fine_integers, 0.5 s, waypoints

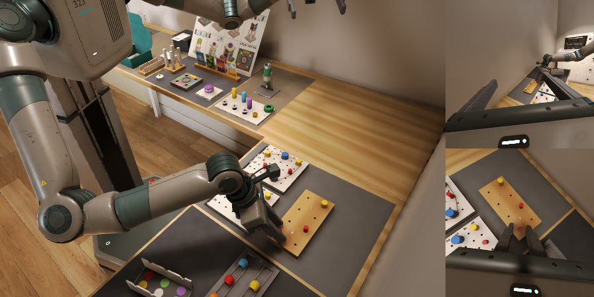R 714 -227 36, 44 20 -88, 41 -91 0, 36. L 677 288 404, 33 -92 -19, -94 -33 -4, 128. Camera 787 -663 719, -32 67 -67, 92 38 -7
71407,-22685,3629,-28788,-6157,-7378,3551,67668,28836,40441,16048,-11845,13620,12800

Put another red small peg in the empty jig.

71431,-22717,3560,-28805,-6146,-7399,0,67687,28861,40422,16047,-11848,13622,12800
